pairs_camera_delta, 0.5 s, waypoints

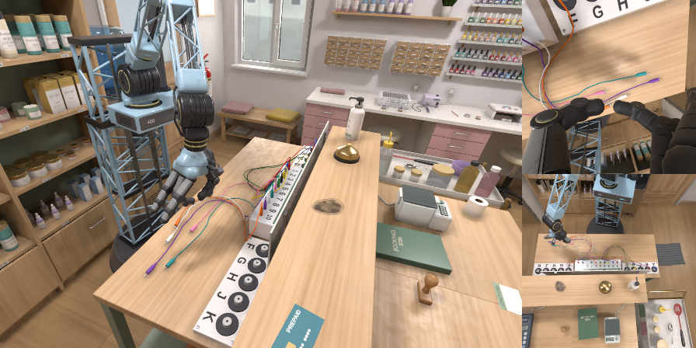R -196 81 837, -10 87 48, -65 30 -69, 13, tips 0 -20 158, 30 125 157, 0 17 160, -30 120 161. Camera 682, 4 -85 -52

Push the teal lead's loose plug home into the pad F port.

position x=-37 y=+71 z=-13 rotation rx=-2.2 ry=+52.6 rz=+30.9 grip=-1 thumb thumb_x=+0 thumb_y=+1 thumb_z=-1 middle middle_x=+0 middle_y=+0 middle_z=+0 ring ring_x=+0 ring_y=+2 ring_z=-3
